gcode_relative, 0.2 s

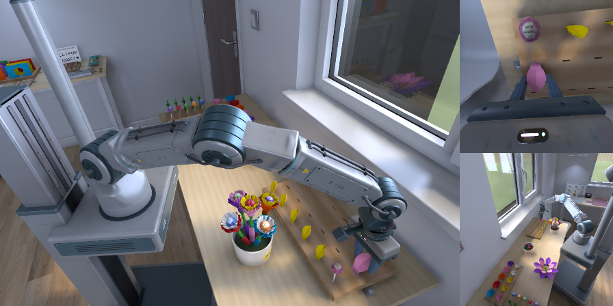R 698 -190 37, 4 1 -100, -32 95 0, 39. Base. Camera 410 -601 704, -4 81 -59, 100 -1 -9

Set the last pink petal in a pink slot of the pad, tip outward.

G91 G1 X0.1 Y0.0 Z11.0 A0.0 B0.0 C0.0 S39.2
